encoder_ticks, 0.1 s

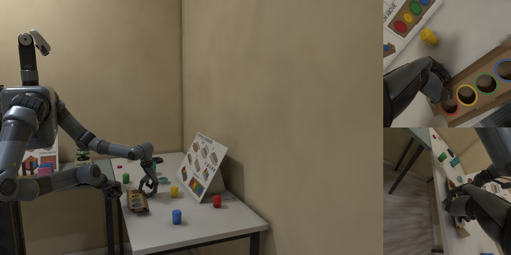R joints -21 44 -44 129 0 -38 1, 348 -104 48, 25 -4 -97, 60 79 12, 0, tips 35 78 95, 30 111 120, 6 40 65, -13 37 59. L joints 33 12 -50 78 29 -86 46, 508 4 26, -52 7 -85, -85 11 52, 28, tips 14 -26 122, 26 -70 124, 6 -70 125, -13 -40 66. Torso joints 735. Base. Camera 232 -1392 622, 35 92 -18, 93 -36 -1
1803,2544,1546,3519,2048,1611,2062,0,35,78,95,30,111,120,6,40,65,-13,37,59,2426,2186,1482,2938,2376,1072,2567,28,14,-26,122,26,-70,124,6,-70,125,-13,-40,66,735,0,0,2048

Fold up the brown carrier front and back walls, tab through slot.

1845,2462,1499,3457,2007,1597,2058,0,35,77,94,30,111,120,6,41,64,-13,38,59,2424,2186,1481,2935,2377,1074,2566,34,14,-22,123,26,-73,124,6,-73,125,-14,-40,67,735,0,0,2048
